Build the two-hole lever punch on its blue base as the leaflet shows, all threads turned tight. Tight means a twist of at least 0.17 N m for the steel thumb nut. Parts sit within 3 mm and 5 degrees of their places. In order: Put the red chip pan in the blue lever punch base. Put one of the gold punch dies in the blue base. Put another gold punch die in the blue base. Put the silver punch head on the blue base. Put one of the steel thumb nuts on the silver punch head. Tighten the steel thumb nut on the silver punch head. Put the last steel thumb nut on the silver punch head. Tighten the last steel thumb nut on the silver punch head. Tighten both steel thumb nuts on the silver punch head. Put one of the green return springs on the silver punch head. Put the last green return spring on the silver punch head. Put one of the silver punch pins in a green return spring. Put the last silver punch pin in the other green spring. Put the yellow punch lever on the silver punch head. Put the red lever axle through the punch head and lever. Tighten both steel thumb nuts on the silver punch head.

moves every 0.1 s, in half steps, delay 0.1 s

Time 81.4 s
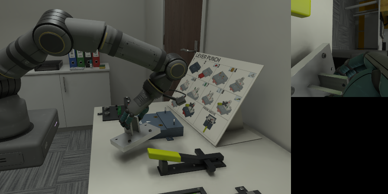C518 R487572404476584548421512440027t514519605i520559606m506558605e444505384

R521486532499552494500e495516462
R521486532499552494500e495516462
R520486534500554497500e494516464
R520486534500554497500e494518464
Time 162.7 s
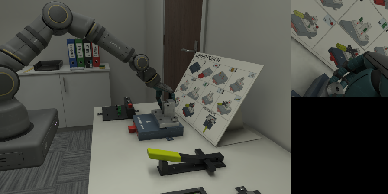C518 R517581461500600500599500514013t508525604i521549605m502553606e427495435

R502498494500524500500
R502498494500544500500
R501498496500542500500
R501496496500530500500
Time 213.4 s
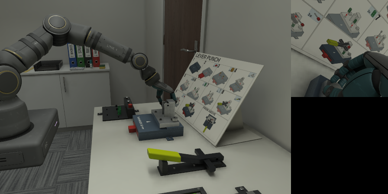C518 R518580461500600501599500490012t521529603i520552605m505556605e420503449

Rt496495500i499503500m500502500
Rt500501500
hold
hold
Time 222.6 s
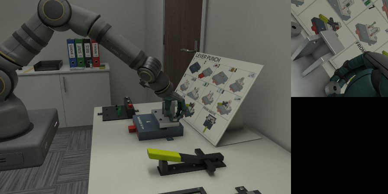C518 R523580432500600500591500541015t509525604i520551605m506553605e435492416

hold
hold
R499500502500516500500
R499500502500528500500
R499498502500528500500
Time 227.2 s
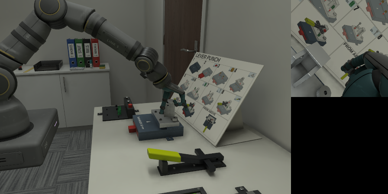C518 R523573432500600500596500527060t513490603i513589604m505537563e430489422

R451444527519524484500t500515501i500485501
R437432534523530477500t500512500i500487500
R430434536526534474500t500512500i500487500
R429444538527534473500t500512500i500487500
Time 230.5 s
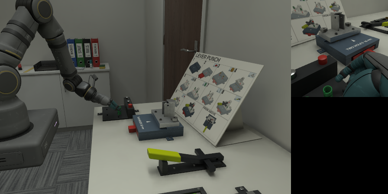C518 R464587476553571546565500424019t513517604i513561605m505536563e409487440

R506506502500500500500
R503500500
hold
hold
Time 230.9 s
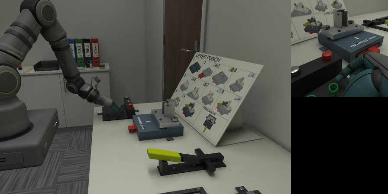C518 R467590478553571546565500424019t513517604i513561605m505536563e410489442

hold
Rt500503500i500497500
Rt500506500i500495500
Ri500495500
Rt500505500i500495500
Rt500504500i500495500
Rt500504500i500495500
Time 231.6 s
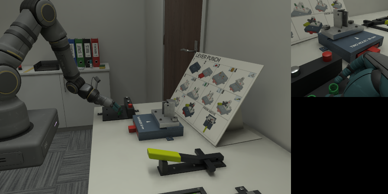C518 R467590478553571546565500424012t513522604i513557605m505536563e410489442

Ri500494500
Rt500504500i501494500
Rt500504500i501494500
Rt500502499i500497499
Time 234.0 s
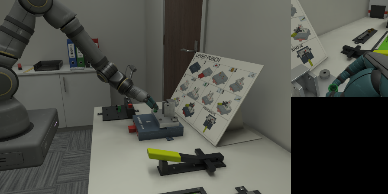C518 R507572437563571531544500410004t513526604i513549605m505537555e418482423

R510516490500502500500
hold
hold
hold
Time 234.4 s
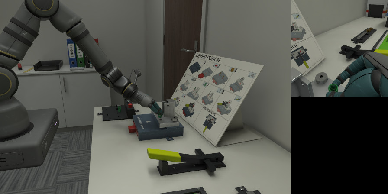C518 R510575434564571530542500409004t513526604i513549605m505537555e421484424

R502504497
R503510495501500498500
R505514493
R503516495
hold
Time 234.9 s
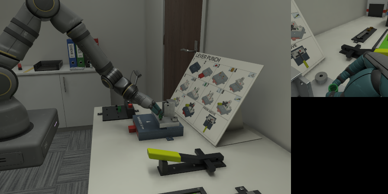C518 R510577434564571530542500409004t513526604i513549605m505537555e422485425

hold
hold
hold
Rt501504499i501497499
Rt499500500i500499500
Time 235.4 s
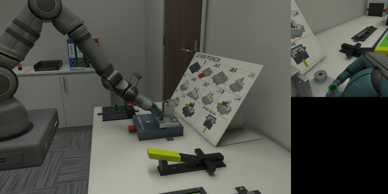C518 R511578433564570530542500409004t513526604i513549605m505537555e423485425

Rt500499500i500501500
Rt500498500i500502500
Rt500498500i500502500
Rt500497500i499503500
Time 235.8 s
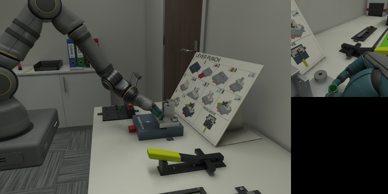C518 R510578433564570530542500409007t513524605i513551606m505537555e423485425

Rt500492500i499510500m500500502
Rt500493500m500501503
Rt500495500i500508500m500500504
Rm500501503
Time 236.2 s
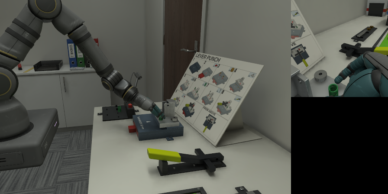C518 R511578433564570530542500409018t513518605i513559606m505537557e423485425

Rm500500502
Rm500500502
R491486496m500500502
R474460491
R449446506500496500500m500500502
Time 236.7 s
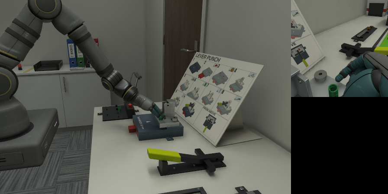C518 R510578433564570530542500409020t513517605i513562606m505537560e422485425

R424450534500492500500
R408468567500488500500
R402484590500486500500
R398494602499484502500
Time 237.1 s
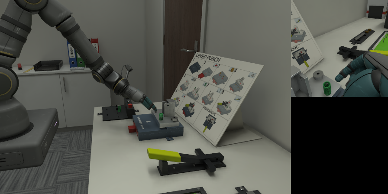C518 R501570437564570532545500411020t513517605i513562606m505537562e414479421

R397500606499482502500
R397500606499482502500
R399500607500482500500
R400504606500482500500
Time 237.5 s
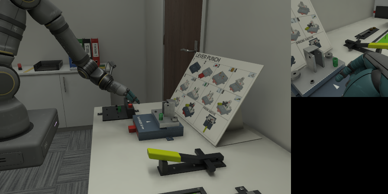C518 R484570454560571538553500415020t513517605i513562606m505537562e408477422

R400514606500484500500
R406530598500484500500
R415552589500486500500e494532567
R436566572500488500500
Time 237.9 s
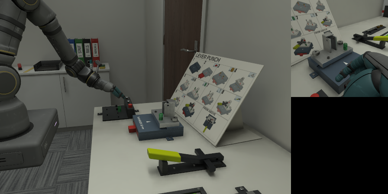C518 R469571470557570543560500420020t513517605i513562606m505537562e405478427

R462566557
R485552538502494501500
R498530520
hold
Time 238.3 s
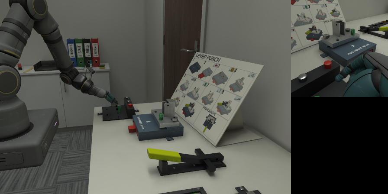C518 R460581481555570545564499423020t513517605i513562606m505537562e406485438

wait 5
R502498497
hold
hold
hold
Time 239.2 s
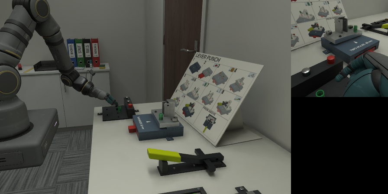C518 R461583482554570546565500424020t513517605i513562606m505537562e406486439

hold
R513516509
R524532517
R531544525
R531540525
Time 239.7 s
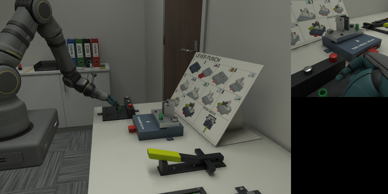C518 R463586484554570546565500424020t513517605i513562606m505537562e407487440

R523528516
hold
hold
hold
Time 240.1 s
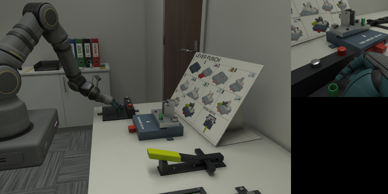C518 R466590486554570546565500424020t513517605i513562606m505537562e410492445

hold
Rt500506500i500494500
hold
Ri500494500
Rt500505500i500493500
Rt500504500i500494500
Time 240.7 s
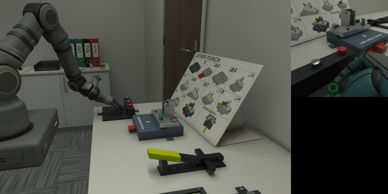C518 R466590486554570546565500424013t513522605i513557606m505537562e410492445

Rt500504500i500493500
Rt500505500i501493500
Rt500505500i501493500
Rt500503499i501495498
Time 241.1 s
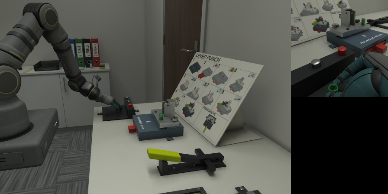C518 R466590486554570546565500424006t513525605i513550606m505537562e410492445

Rt500507497i501492496m500499498
R501482498m500500497
R501452498t501511497i501491497
R513422489500502500500t501510498m500500497
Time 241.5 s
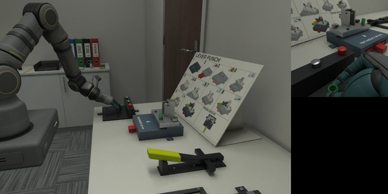C518 R466590486554570546565500424005t512525604i513548605m505537561e410492445

R531404473500506500500
R558408453500512500500
R581428435500516500500m500500497
R597454422500520500500
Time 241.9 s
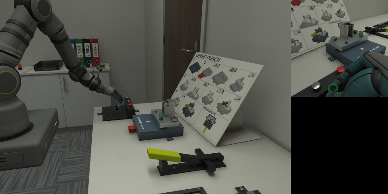C518 R469577484555570545563500423004t512526605i513549606m505537558e408485437

R606478413500520500500
R611490410500522500500m500500498
R612496408500522500500
R611498410500522500500
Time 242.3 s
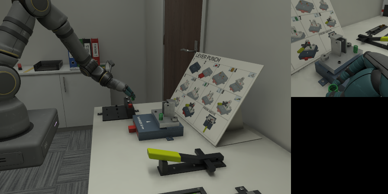C518 R485572471559571539555500416004t512526605i513549606m505537555e411482431

R606500413500522500500
R589508426500518500500
R563522446
R539528466
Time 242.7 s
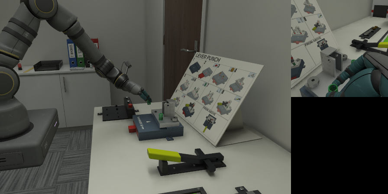C518 R500572459563571532546500411004t512526605i513549606m505537555e418485429

R519522484501504498500
hold
R502504497
R500502497500500500500
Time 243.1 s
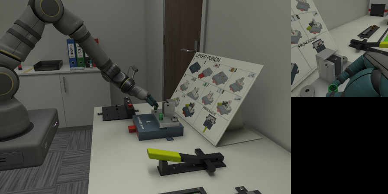C518 R507575453564571530542500409004t512526605i513549606m505537554e421487430

hold
hold
R501504498t502509498
R502508497
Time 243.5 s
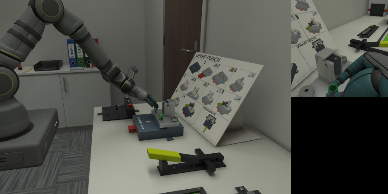C518 R507576453564570530542500409004t512526605i513549606m505537554e421487431

R502514497
R501514496
hold
hold
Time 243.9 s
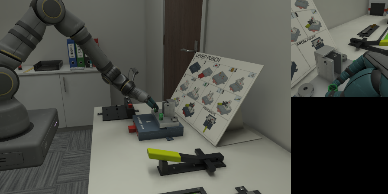C518 R507577453564570530542500409004t513526605i513549606m505537554e422488431

hold
hold
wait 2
R501500498t501507498i501493498
Rt500502499i500498499
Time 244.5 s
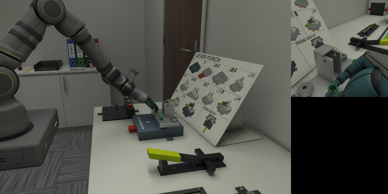C518 R507578453564570530542500409004t513526605i513549606m505537554e422488431

Rt500499500i500501500
Rt500499500i500501500
Rt500498500i500502500
Rt500498500i500502500
Rt500495500i499507500m500500501
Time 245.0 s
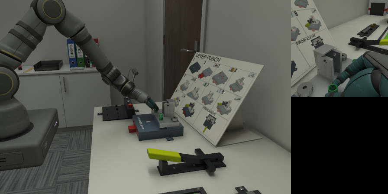C518 R507578453564570530542500409007t513524605i513550606m505537554e422488431

Rt500491500i500512500m500501503
Rt500494500i500510500m500500504
Ri500506499m500500503
Rm500500504
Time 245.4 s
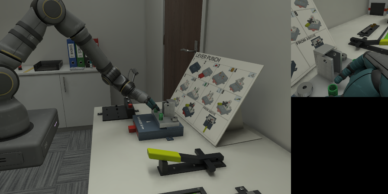C518 R507578453564570530542500409019t513517605i513560606m505537557e422488431

Rm500499504
R498496499
R485474494
R470452494498498503500m500500501
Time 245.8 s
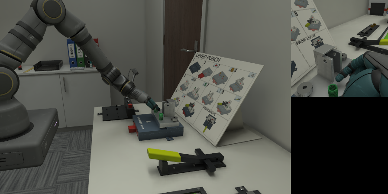C518 R507578453564570530542500409020t513516605i513562605m505536561e422488431

R455446512492494514500
R447456536485490524500
R447474561480488532500
R451486573476486537500
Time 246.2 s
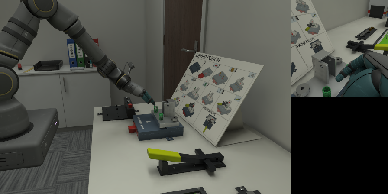C518 R502572453562573529543500410020t513516605i513562605m505536562e417483427

R453494577475484539500
R454498578475484539500
R454500578475484539500
R455500581475484539500
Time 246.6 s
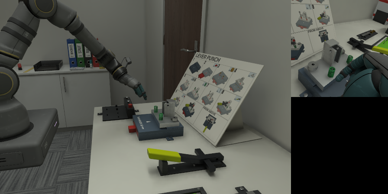C518 R493570465542588522551497414020t513516605i513562605m505536562e417484429

R455500581474484540500
R455502581474484540500
R456502579477484540500
R458504576478484538500e516556553
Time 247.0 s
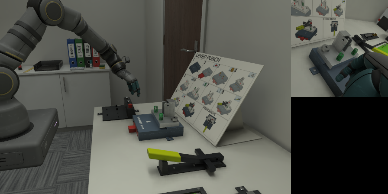C518 R485570478521597512559497419020t513516605i513562605m505536562e420489434

R465512563481488530500e512554548
R475522546487490522500
R484520526491494513500
hold
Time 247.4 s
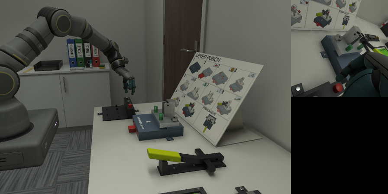C518 R478572488503600501565499424020t513516605i513562605m505536562e423497442

hold
hold
R501500498
hold
R501510498
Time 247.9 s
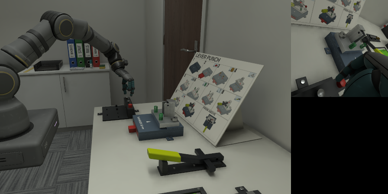C518 R477574490500600499566499425020t513516605i513562605m505536562e423500443

R503528500503500500500
R503544500
R504550498
R502542497
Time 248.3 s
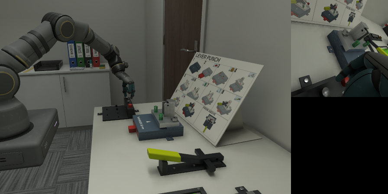C518 R477578490500600500566500425020t513516605i513562605m505536562e424501444

R501526498
hold
hold
hold
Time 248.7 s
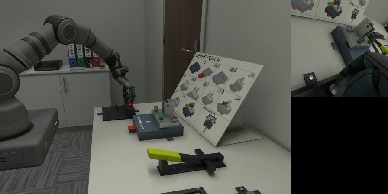C518 R478583490500600500566500425020t513516605i513562605m505536562e425503445

hold
Rt500507499i500496500
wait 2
Rt500504500i500496500
Ri500496500
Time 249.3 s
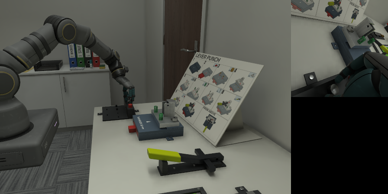C518 R478583490500600500566500425013t513522604i513559605m505536562e425503445

Rt500503500
Rt500503500i500496500
Rt500503500i500496500
Rt499503500i500496500
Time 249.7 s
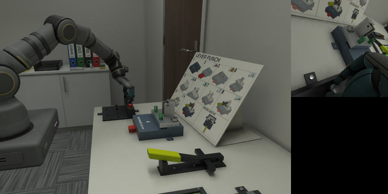C518 R478583490500600500566500425007t513526604i513554605m505536562e425503445

Rt499504500i500496500
Rt500501500i500499500
Rt501505498i501495498m500500499
Rt501509497i501491497m500500497
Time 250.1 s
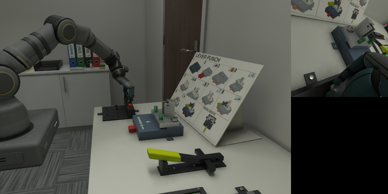C518 R478583490500600500566500425005t513527605i513553606m505536562e425503445

hold
R501484496m500500497
R501454496m500500497
R502424497
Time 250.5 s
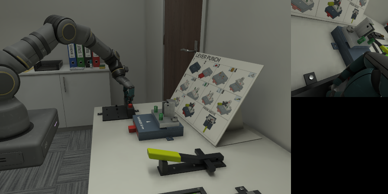C518 R478582490500600500566500425004t513528604i513551605m505537559e425503445

R502400497500502500500m500500497
R512402479500504500500
R530420448500508500500
R550446415500512500500m500500498
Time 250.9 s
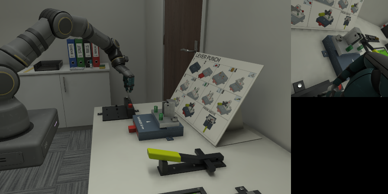C518 R478570490500600500565500424004t513528604i513551605m506537556e423498442

R564468393500514500500e506464450
R570480385500516500500e508470451
R570486381500518500500m500501498
R573488377500518500500
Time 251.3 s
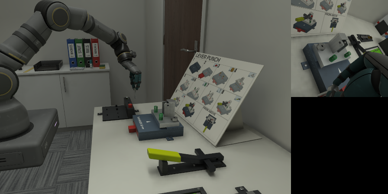C518 R488563473500600501559500419004t513528604i513551605m506537554e424492434

R573490377500518500500
R573490377500516500500
R571490379500516500500
R570490381500516500500
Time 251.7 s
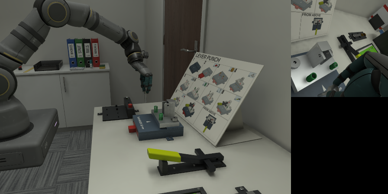C518 R499561455500600501551500414004t513528604i513551605m506538553e427489427

R567490385500516500500
R557500403500514500500
R541516431
R525526459
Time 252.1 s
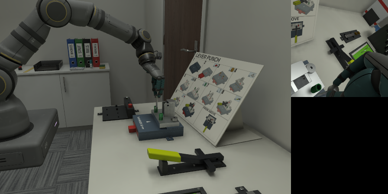C518 R509560438500600501544501410004t513528604i513551605m506538553e430489421

hold
hold
R502502497501502498500
R501500498
